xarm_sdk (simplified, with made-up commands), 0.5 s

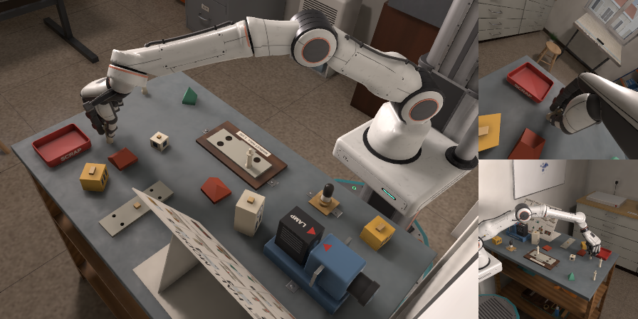R 729 -492 53, 0 0 -100, 21 -98 0, 5, tips 22 50 177, 34 77 178, 9 77 179, -14 57 94, -30 55 85. Camera 964 373 849, -44 -52 -73, -80 60 6
arm.set_servo_cartesian([728.8, -491.7, 53.4, -179.8, 0.0, 11.9])
arm.set_gripper_position(34)
arm.move_thumb(21.7, 50.3, 176.6)
arm.move_index(34.3, 76.9, 178.3)
arm.move_middle(8.6, 77.2, 178.6)
arm.move_ring(-14.2, 57.2, 94.1)
arm.move_little(-30.1, 55.2, 84.7)

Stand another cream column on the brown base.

arm.set_servo_cartesian([728.1, -490.5, 64.6, -179.7, 0.0, 11.9])
arm.set_gripper_position(0)
arm.move_thumb(22.6, 65.2, 172.3)
arm.move_index(31.7, 70.6, 175.6)
arm.move_middle(8.6, 71.0, 175.1)
arm.move_ring(-14.2, 57.2, 87.7)
arm.move_little(-29.2, 56.6, 78.7)
